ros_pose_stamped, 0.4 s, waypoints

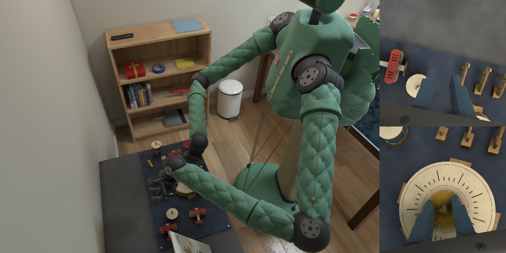R 609 336 59, 32 33 -89, 72 -69 0, 26. L 719 479 127, 37 11 -92, 29 -96 0, 22. Camera 564 1054 1136, 2 -71 -71, -100 1 -3
right_pose: {position: {x: 0.6091, y: 0.3356, z: 0.0587}, orientation: {x: -0.893, y: -0.383, z: -0.216, w: 0.092}}
right_gripper: {position: 0.0258}
left_pose: {position: {x: 0.7185, y: 0.4788, z: 0.1272}, orientation: {x: -0.970, y: -0.144, z: -0.195, w: 0.028}}
left_gripper: {position: 0.0219}

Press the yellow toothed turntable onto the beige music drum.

right_pose: {position: {x: 0.6102, y: 0.3363, z: 0.0577}, orientation: {x: -0.894, y: -0.384, z: -0.215, w: 0.091}}
left_pose: {position: {x: 0.7194, y: 0.4800, z: 0.1263}, orientation: {x: -0.970, y: -0.144, z: -0.194, w: 0.027}}
